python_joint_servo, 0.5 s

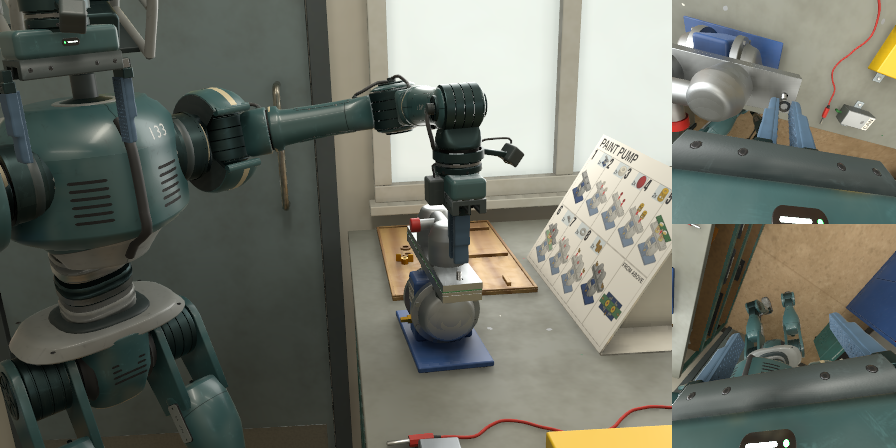R joints 155 37 -112 103 -37 100 -119, 319 -148 425, 0 0 -100, 0 -100 0, 110. L joints 100 50 -90 86 -84 97 87, 513 291 204, 0 0 -100, 77 -63 0, 14. Torso joints 409. Base. Camera 1057 -465 558, -69 65 -31, 70 71 -6
right.servo_j([2.702, 0.638, -1.948, 1.799, -0.646, 1.743, -2.076])
right.gripper.move(0.110)
left.servo_j([1.739, 0.867, -1.575, 1.502, -1.471, 1.701, 1.525])
left.gripper.move(0.014)
torso.move(0.409)
base.move(0.000, 0.000, 0.000)

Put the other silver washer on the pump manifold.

left.servo_j([1.703, 0.875, -1.585, 1.517, -1.492, 1.660, 1.530])
left.gripper.move(0.008)
